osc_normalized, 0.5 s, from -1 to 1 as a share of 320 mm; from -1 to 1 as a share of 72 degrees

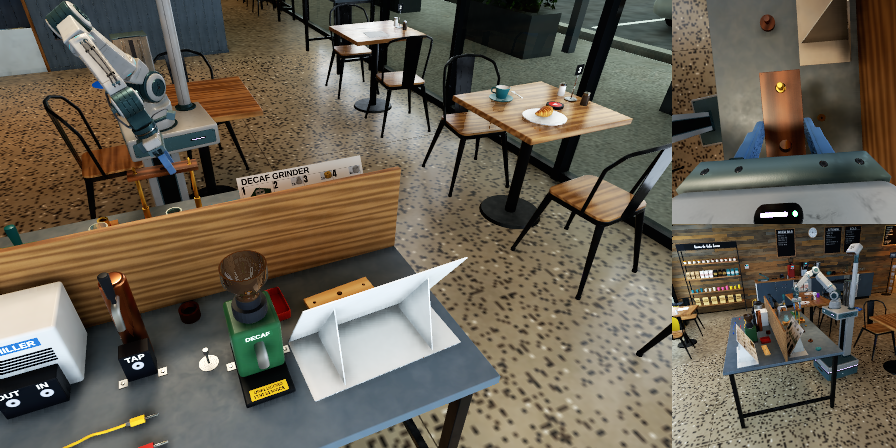R 558 -38 293, 4 31 -95, 99 -12 0, 55. Base. Camera 1895 -177 949, -71 39 -58, 48 87 -1

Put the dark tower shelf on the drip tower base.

[-0.001, 0.000, -0.085, 0.000, 0.000, 0.000, 0.18, 0.000, 0.000, 0.000]
